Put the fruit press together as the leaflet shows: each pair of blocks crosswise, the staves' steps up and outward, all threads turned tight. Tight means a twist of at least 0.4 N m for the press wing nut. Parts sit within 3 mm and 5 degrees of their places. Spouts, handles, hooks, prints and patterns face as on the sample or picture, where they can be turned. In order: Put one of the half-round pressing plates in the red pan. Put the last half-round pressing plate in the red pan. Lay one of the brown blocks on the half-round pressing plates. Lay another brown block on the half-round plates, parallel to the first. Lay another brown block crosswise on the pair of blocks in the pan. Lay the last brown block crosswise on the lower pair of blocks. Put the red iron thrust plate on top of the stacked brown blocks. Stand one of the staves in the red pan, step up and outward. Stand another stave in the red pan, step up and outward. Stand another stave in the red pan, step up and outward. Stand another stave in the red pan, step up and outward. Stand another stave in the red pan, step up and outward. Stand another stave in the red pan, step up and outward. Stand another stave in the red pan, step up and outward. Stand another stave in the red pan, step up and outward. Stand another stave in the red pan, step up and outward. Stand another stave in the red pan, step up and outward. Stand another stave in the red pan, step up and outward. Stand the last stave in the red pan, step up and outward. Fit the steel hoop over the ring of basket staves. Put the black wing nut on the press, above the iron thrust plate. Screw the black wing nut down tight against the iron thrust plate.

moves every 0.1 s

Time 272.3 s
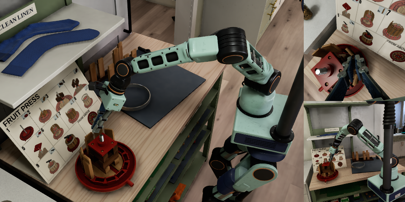C543 R442737470454587485467499594007e555644463

R500506500
R500506500
R500505500
R500505499
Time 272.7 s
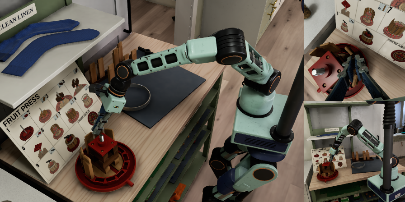C543 R442739470454587485467499594007e554645463

R500505499
R500505500
R500505500
hold
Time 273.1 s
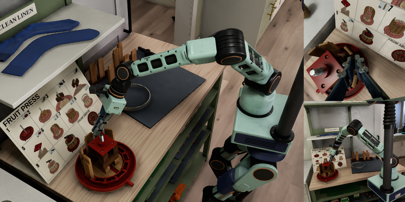C543 R442740470453587485467499594007e553645463

R499501500
hold
R500500500
hold
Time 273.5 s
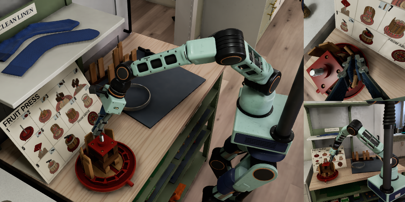C543 R442740470454587485467499594007e553645463

hold
hold
R500497500
R500493500
R500490500
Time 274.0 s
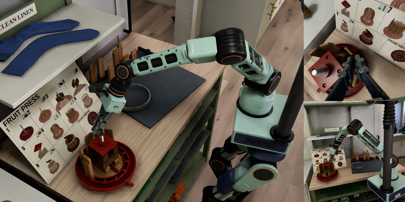C543 R442739470454587485467499594007e554645463

R500490500
R500491500
R500492500
R500495500
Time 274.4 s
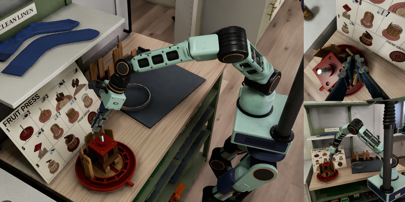C543 R442735470454587485467499594007e555644463

hold
hold
hold
R500500500
R500501500
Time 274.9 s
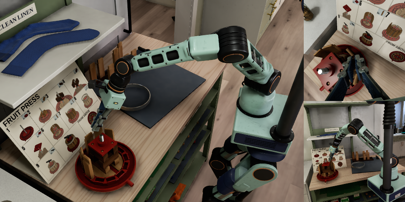C543 R442734470454587485467499594007e555644463

R500503500
R500505500501500499500
R500506500
R500506499500500500500
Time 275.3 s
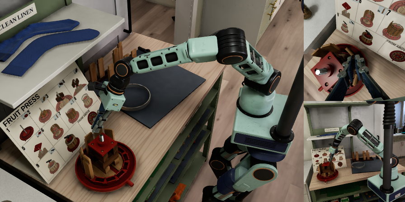C543 R442737470454588485467499594007e554645463

R500505500
R500505500
R500505500
R500505500
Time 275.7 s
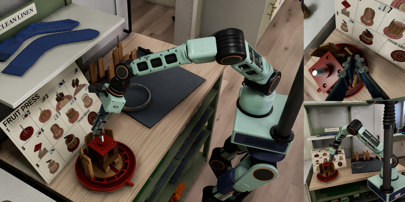C543 R442739469454588485467499594007e554645463

R500505500
R500506500
R500506500
R500505500
